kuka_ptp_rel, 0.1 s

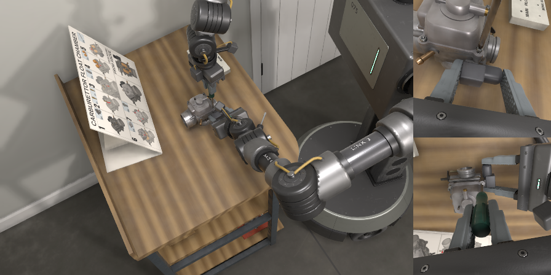R joints 116 11 -113 94 -70 24 151, 536 -100 975, 1 0 -100, -37 93 -1, 18. L joints 85 17 -119 100 -6 -10 -94, 523 -86 834, 20 -79 -58, -97 -24 0, 50. Torso joints 672. Base. Camera 623 654 1989, -3 -50 -86, -96 26 -12

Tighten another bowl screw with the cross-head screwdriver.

R: PTP_REL {A1 0.05, A2 0.07, A3 0.02, A4 -0.03, A5 -0.04, A6 0.21, A7 0.02}
R: GRIP(8.2)
L: PTP_REL {A1 0.01, A2 0.01, A3 0.00, A4 0.05, A5 0.00, A6 -0.04, A7 0.00}
L: GRIP(40.9)
